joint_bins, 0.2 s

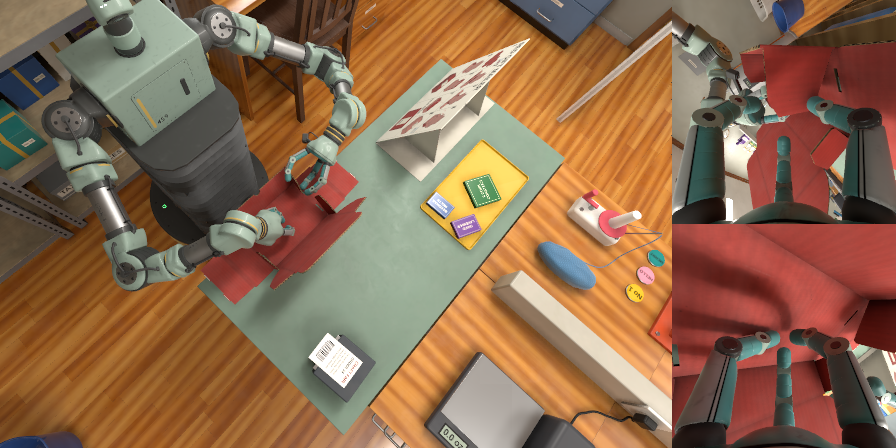R joints 69 24 -58 99 -132 106 130, 514 -8 882, 5 47 -88, 9 88 47, 14, tips 0 -14 145, 14 8 147, -14 8 146. L joints 44 47 -34 110 -92 74 118, 476 105 937, 11 -91 -39, -5 39 -92, 60, tips 0 38 147, 33 -19 147, -33 -19 147. Torso joints 267. Base. Camera 762 -199 1919, -13 28 -95, 73 68 10

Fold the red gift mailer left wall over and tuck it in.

128 128 128 128 128 128 128 50 128 128 128 128 128 128 128 128 128 122 135 133 131 132 126 128 108 128 128 128 128 128 128 128 128 128 128 128 128 128
